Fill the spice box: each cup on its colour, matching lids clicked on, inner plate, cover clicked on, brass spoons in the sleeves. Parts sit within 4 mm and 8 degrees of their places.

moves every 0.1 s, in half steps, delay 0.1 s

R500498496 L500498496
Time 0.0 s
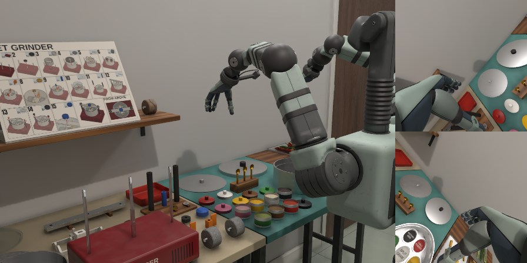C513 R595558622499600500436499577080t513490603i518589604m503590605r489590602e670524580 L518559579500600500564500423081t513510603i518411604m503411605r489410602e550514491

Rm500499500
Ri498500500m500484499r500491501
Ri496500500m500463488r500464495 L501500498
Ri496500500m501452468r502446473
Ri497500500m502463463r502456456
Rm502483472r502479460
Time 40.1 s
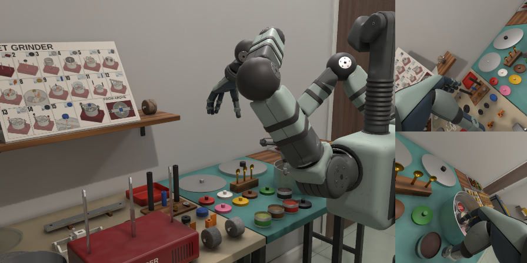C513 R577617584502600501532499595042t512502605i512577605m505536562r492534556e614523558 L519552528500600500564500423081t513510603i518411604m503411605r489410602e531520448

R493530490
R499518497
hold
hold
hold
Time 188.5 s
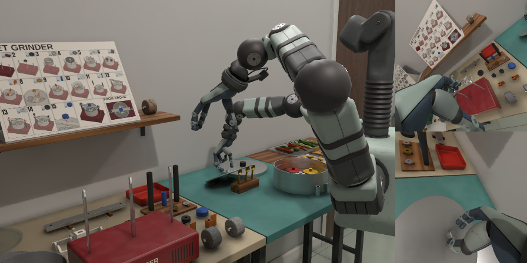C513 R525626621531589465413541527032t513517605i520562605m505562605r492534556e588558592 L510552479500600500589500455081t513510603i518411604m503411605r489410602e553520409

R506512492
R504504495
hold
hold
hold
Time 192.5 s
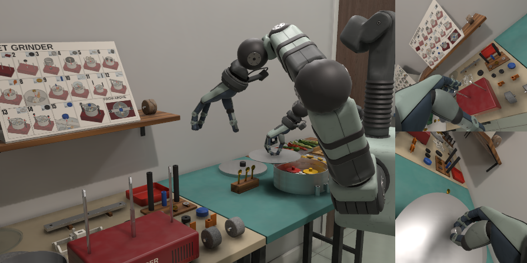C513 R575609617499600500401499514011t513528604i520552605m506552605r492536547e660577604 L510552479500600500589500455081t513510603i518411604m503411605r489410602e552520409

R532500497499496497500e521510492
R535500496e525504489
R535500496500498500500e528500486 Le499502502
R537500497500498500500e534500483
R553508495500498500500e543508478
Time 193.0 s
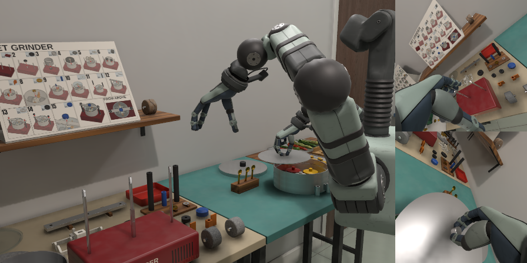C513 R584610616500600500401500511011t513528604i520552605m506552605r492536547e665582602 L510552479500600500589500455081t513510603i518411604m503411605r489410602e552520409

R562512493500498500500e550518468
R553514494e545512470
R535510496e530504476
R514506498e515500487
R503500497e503498497
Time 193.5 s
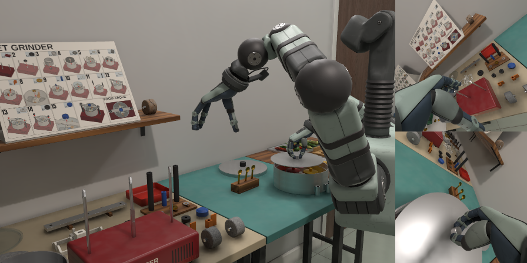C513 R596613615500600500401500510011t513528604i520552605m506552605r492536547e676584595 L510552479500600500589500455081t513510603i518411604m503411605r489410602e552520410

hold
Rt502512496m499493497
hold
hold
hold
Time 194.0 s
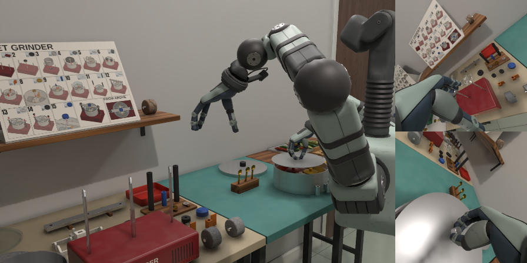C513 R597614615500600499400500510011t513528604i520552605m505552604r492536547e677584594 L510552479500600500589500455081t513510603i518411604m503411605r489410602e552520409

hold
R499498497
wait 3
R500496496
hold
hold
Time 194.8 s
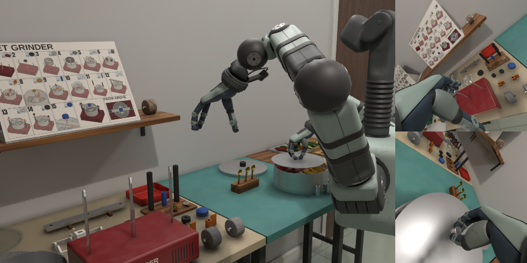C513 R596614615500600499401500510010t514528604i520552605m505551604r492536547e677584594 L510552479500600500589500455081t513510603i518411604m503411605r489410602e552520409

hold
R511504494
R522512490e523500482
R520516489e527492479
R511514494e518490484
R503514497e510494493
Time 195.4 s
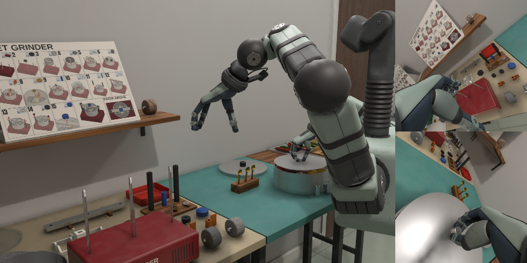C513 R599616614500600499401500510010t514528604i520552605m505551604r492536547e680583592 L510552479500600500589500455081t513510603i518411604m503411605r489410602e552520409

R501516498t500512496m500494498e507496494
R501520498
R502522496
R502522496
R502518496
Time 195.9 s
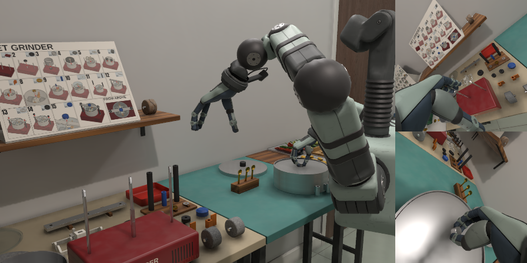C513 R600621614500600499400500510010t513528604i520552605m505552605r492536547e683583590 L510552479500600500589500455081t513510603i518411604m503411605r489410602e552520409

R502512496
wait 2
Rt500509497i499495498m500496498
Rt500503499i500498499m500498499
Rt500499500i500501500m500501500
R501498498
Rt500499500i500501500m500501500
Ri500501500m500501500
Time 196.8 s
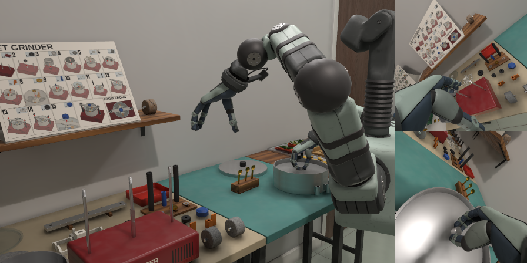C513 R600624614500600499400500510015t513526604i520553605m505553605r492536547e683583589 L510552479500600500589500455081t513510603i518411604m503411605r489410602e552520409

Rt500497500i500503500m500503500
Rt500496500i500504500m500504500
Rt500497500i500503500m500503500
Ri500501500m500501500
Rt500499500r500499503
Rt500499500m500501500r500498505
R501494498i500501500r500498505
R497476501t500499500r500499505
